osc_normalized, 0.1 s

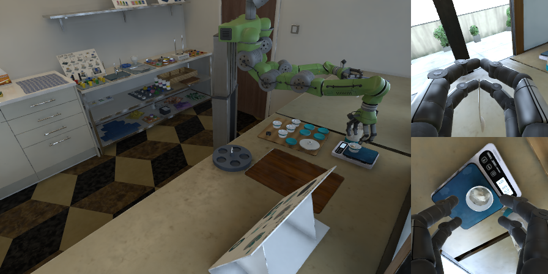R 668 -381 110, 0 0 -100, -53 85 0, 57, tips 18 -37 147, 18 37 146, -18 37 147, -18 -36 146. L 710 183 217, 72 -69 0, -67 -70 -26, 0, tips 18 7 146, 18 -6 146, -18 -7 146, -18 8 147. Base. Camera 369 -1538 759, -33 78 -54, 93 37 -5

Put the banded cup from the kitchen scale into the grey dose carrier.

[-0.001, 0.001, -0.059, 0.002, 0.002, 0.053, 0.09, 0.000, 0.000, 0.000, 0.000, 0.000, 0.000, 0.000, 0.000, 0.000, 0.000, 0.000, 0.000, 0.000, 0.000, 0.000, 0.000, 0.000, 0.000, 1.00, 0.000, 0.000, 0.000, 0.000, 0.000, 0.000, 0.000, 0.000, 0.000, 0.000, 0.000, 0.000, 0.000, 0.000, 0.000]
